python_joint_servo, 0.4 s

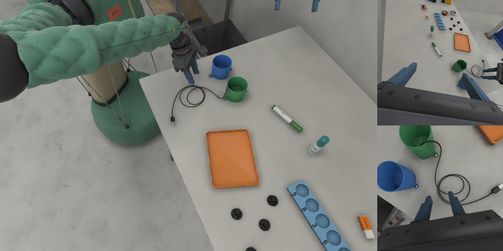R joints -46 139 53 140 86 -61 -93, 552 -122 69, 32 4 -95, 14 -99 0, 40. L joints 67 36 -31 108 -94 90 -2, 785 135 270, 31 -66 -68, -89 -46 4, 110. Torso joints 459. Camera 830 -667 793, -23 43 -87, 88 48 0
right.servo_j([-0.812, 2.426, 0.919, 2.447, 1.503, -1.058, -1.632])
right.gripper.move(0.040)
left.servo_j([1.163, 0.631, -0.548, 1.882, -1.637, 1.567, -0.031])
left.gripper.move(0.110)
torso.move(0.459)

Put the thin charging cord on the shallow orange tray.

right.servo_j([-0.823, 2.426, 0.909, 2.448, 1.477, -1.048, -1.621])
